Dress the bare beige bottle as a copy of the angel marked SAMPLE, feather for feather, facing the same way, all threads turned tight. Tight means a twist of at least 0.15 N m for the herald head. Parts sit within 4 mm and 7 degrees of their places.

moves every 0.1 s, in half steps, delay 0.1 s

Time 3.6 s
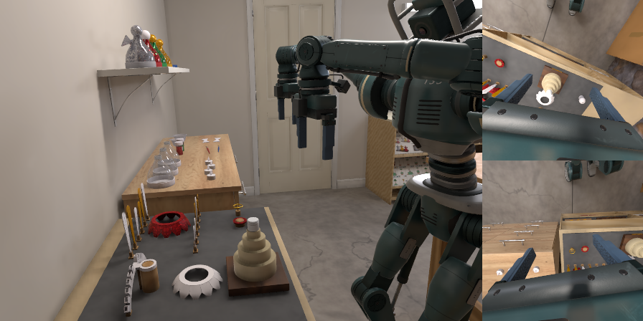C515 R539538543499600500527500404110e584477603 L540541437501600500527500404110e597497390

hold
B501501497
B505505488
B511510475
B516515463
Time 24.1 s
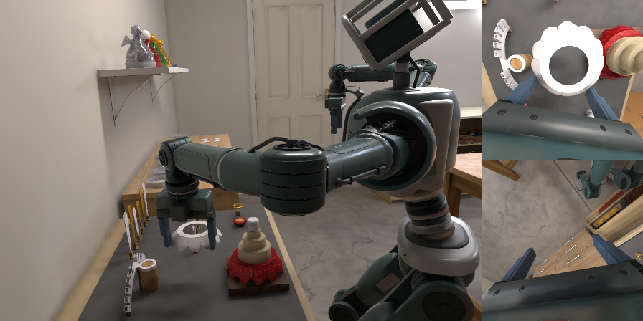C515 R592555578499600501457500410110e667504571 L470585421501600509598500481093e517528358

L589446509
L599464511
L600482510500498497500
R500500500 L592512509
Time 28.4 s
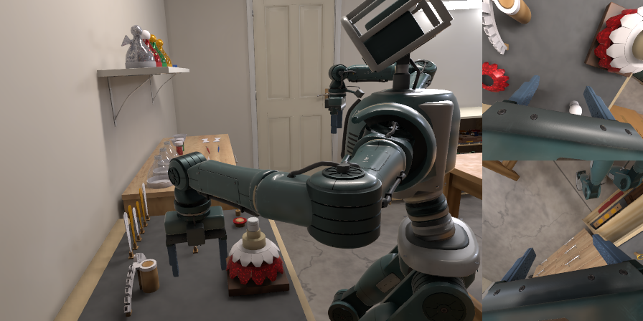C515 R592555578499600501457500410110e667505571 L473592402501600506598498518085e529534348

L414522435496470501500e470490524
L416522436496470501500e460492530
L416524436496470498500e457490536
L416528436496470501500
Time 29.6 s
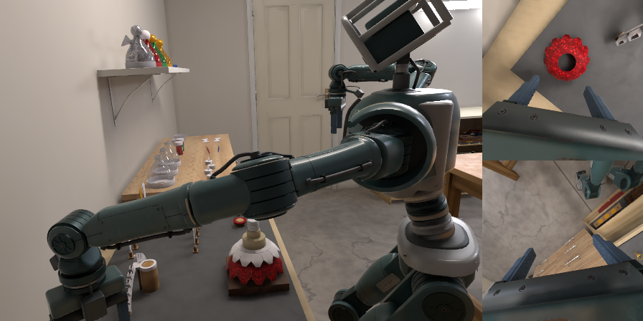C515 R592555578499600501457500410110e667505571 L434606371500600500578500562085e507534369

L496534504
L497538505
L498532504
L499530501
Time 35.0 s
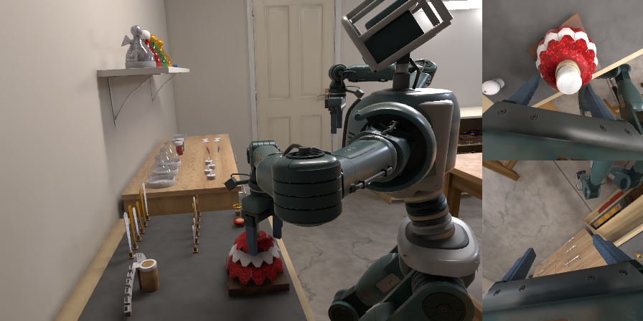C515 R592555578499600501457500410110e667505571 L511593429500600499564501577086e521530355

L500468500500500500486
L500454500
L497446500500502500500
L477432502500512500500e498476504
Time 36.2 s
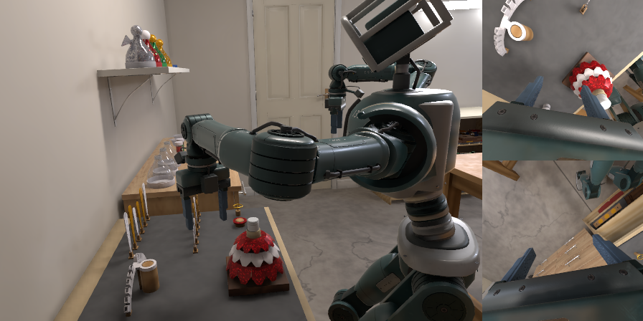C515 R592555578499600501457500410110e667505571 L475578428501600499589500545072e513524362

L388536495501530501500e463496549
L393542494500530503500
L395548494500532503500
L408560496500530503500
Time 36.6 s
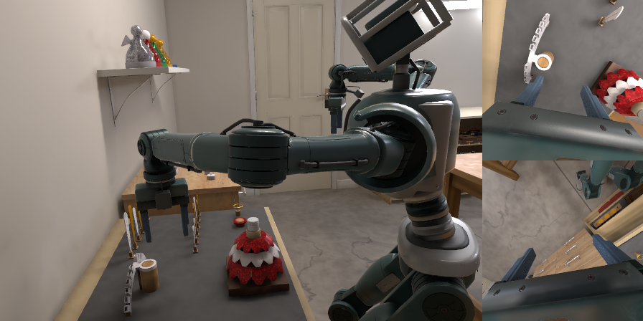C515 R592555578499600501457500410110e667505571 L452586427501600500597499525072e506524373

L427564496499526501500
L458544498499516501500
hold
L499504499
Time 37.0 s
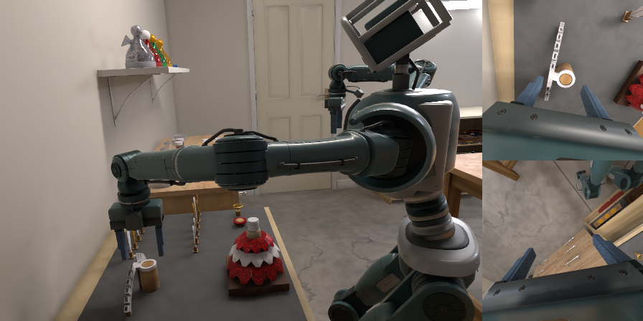C515 R592555578499600501457500410110e667505571 L439596427501600500600499509072e499528383

hold
L500506500
L498518504500502500500
L498532504
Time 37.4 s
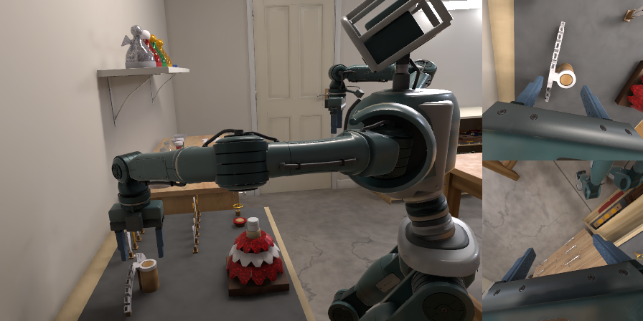C515 R592555578499600501457500410110e667505571 L439597427500600500600500509072e499529383

L498534504
L499530501
L500516500
hold
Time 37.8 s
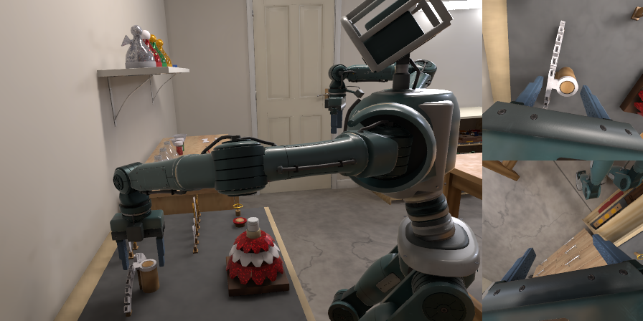C515 R592555578499600501457500410110e667505571 L439603427501600500600500508072e499531385

L500500500
L500500500500500500486
hold
hold
hold
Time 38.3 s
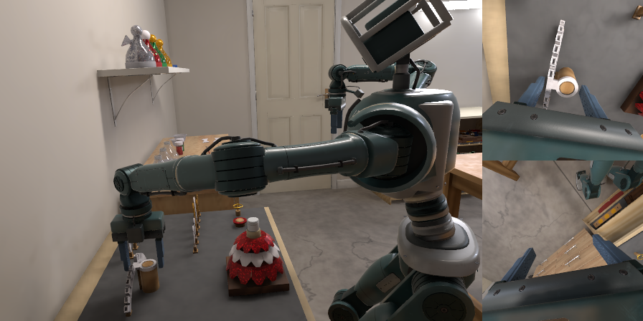C515 R592555578499600501457500410110e667505571 L439603427500600500600500508063e499532385

L500500500500500500486
hold
hold
hold
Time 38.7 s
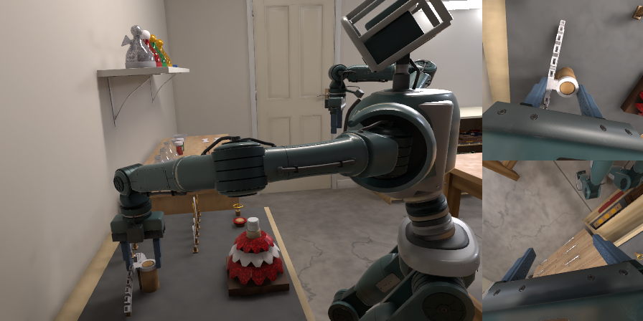C515 R592555578499600501457500410110e667505571 L439603427500600500600500508056e499532385

hold
hold
L501472501
L507442502
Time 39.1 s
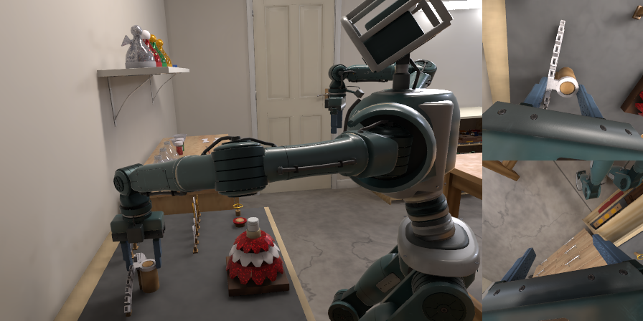C515 R592555578499600501457500410110e667505571 L439603427500600500600500508056e499532385

L537428505
L569436505500498500500
L590446508
L600454510e537482443
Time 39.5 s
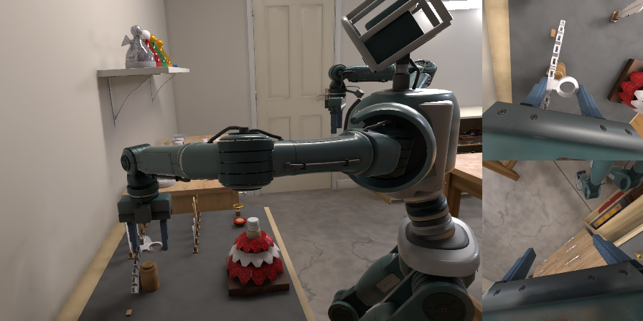C515 R592555578499600501457500410110e667505571 L446591428500600500600500509056e502527378

L604462511501498499500e535486449
L607466511e532490458
L607470511500498497500
L610472512
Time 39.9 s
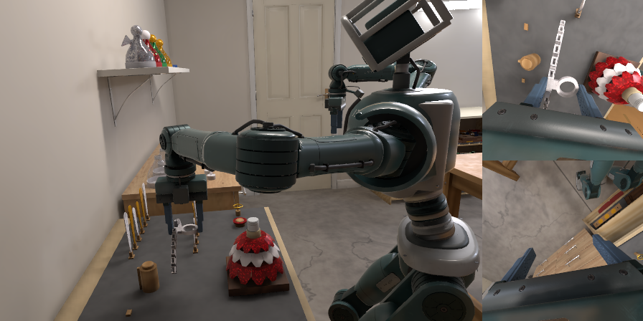C515 R592555578499600501457500410110e667505571 L468582430499600500600501510056e510524367

L610476512
L609480510499498499500
L600494510
L587506510
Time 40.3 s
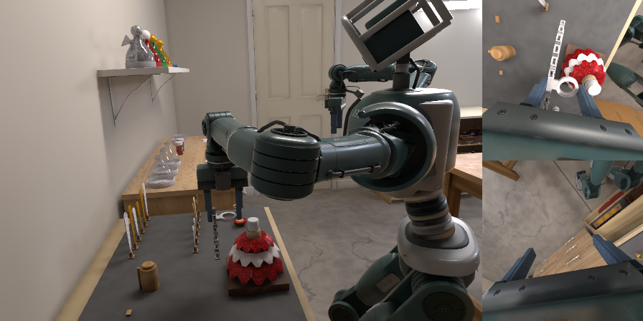C515 R592555578499600501457500410110e667505571 L490576433500600500599500511056e515524361

L552508507
L518504502
L503502500501498499500
hold
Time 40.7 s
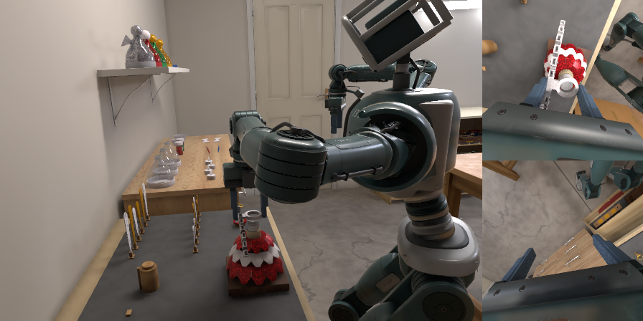C515 R592555578499600501457500410110e667505571 L502577434500600499599500511056e516525360

hold
hold
L497504500501502499500
L497508500500502497500
L499512499500500497500
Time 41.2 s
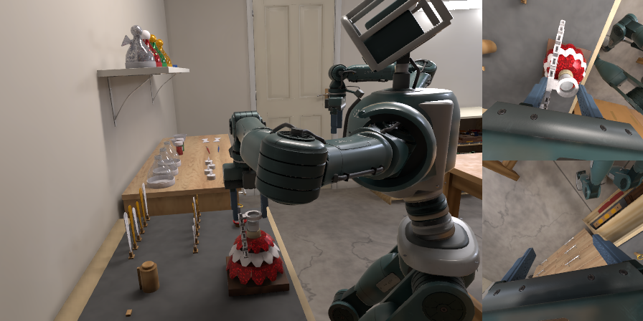C515 R592555578499600501457500410110e667505571 L502578434501600500599499511056e516525360

L500512500
L500510500
L500510500
L500512500
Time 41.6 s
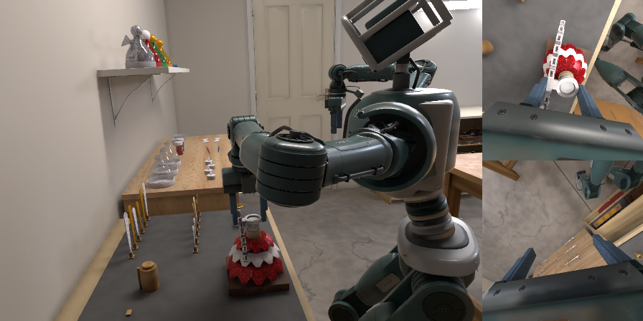C515 R592555578499600501457500410110e667504571 L502580434502600500599498511056e516526360

L500512500
L500510500
L500510500
L500512500
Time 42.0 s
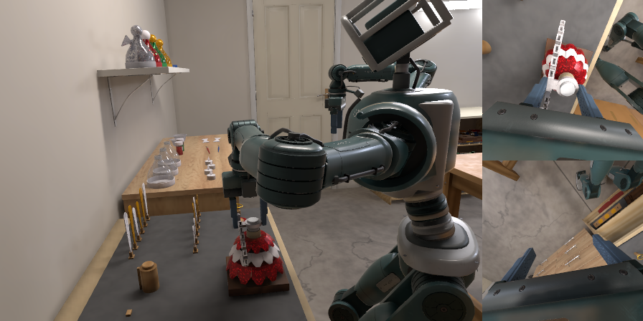C515 R592555578499600501457500410110e667504571 L502582434502600500599498511056e516526360

L500512500e500498500
Le501492499
hold
hold
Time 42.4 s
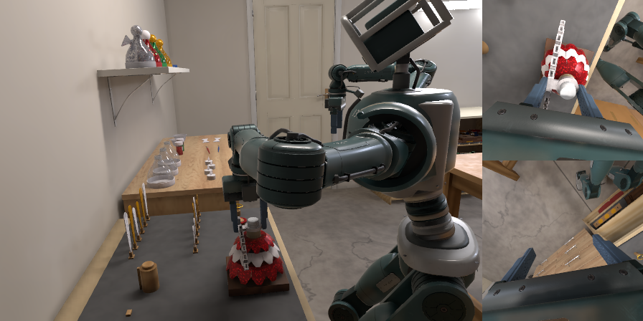C515 R592555578499600501457500410110e667505571 L502585434502600500599498512056e516526360

L500500500
L500500500500500500510
hold
L500500500500500500514
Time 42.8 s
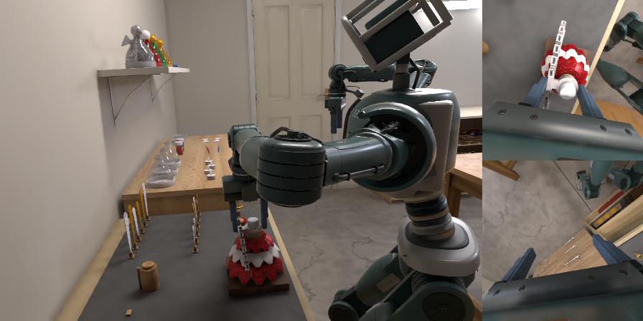C515 R592555578499600501457500410110e667505571 L502585434502600501599498511063e516526360

hold
hold
hold
L500476500
L500452503500498500490
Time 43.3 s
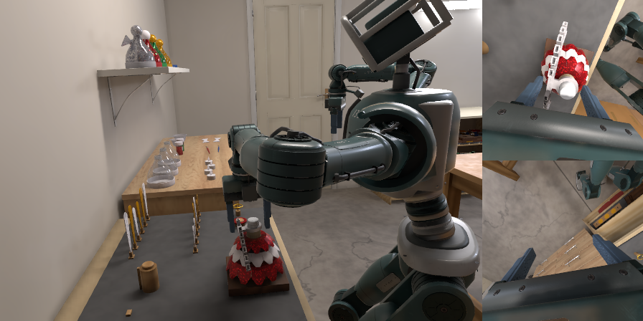C515 R592555578499600501457500410110e667505571 L502584434502600500599498511072e516526360

L497440524500486500500
L494446551500472500500
L492468575500464500500
L491494586500462500500
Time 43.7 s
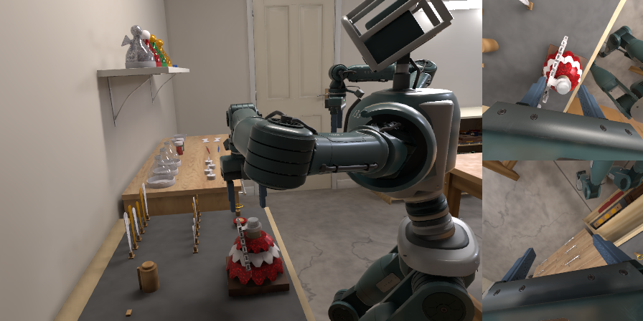C515 R592555578499600501457500410110e667505571 L501573441501600501597499525062e513521364

L491512592500464500500
L491520592500464500500e457476590
L491526589500464500500
L491530586500464500500
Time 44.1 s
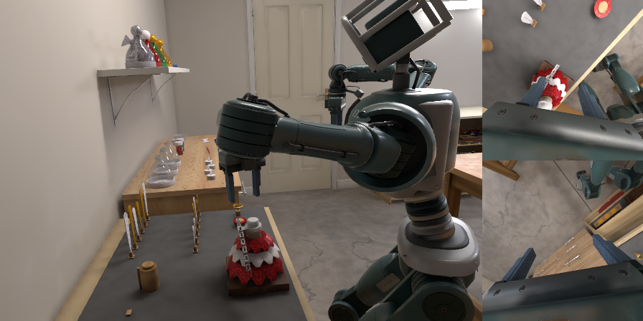C515 R592555578499600501457500410110e667505571 L499575460501600500587499550062e502515382

L490534584500464500500
L490538584501464501500
L491542583501464501500
L491544580501464501500
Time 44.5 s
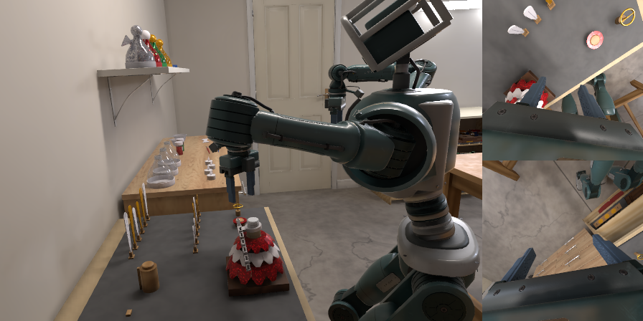C515 R592555578499600501457500410110e667505571 L497583478501600500570500571062e496515402

L490548579501464501500
L489552577501464501500e497520581
L490556573500464500500e501524579
L492560566500464500500
